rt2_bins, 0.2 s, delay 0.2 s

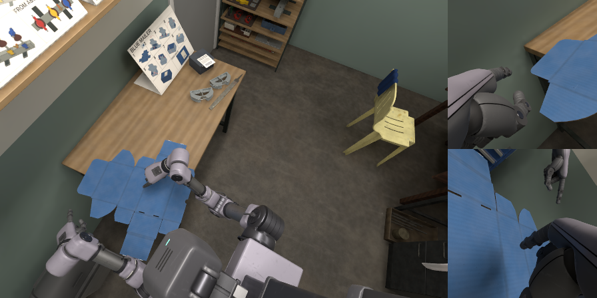R 541 -210 891, 34 -6 -94, 42 90 10, 72, tips 15 -12 123, 26 104 125, 5 44 74, -11 40 66, -27 38 60. L 645 112 903, -5 -22 -97, -98 20 0, 0, tips 33 -78 96, 30 -143 97, 5 -40 64, -11 -38 58, -27 -36 55. Base. Camera 192 -36 1940, 12 -41 -90, -87 -48 10

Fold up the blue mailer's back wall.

0 115 131 126 121 115 151 65 128 128 128 128 128 128 128 128 128 128 128 128 128 128 128 128 128 128 128 128 128 254 128 128 128 128 128 128 128 128 128 128 128 128 128 128 128 128 128 128
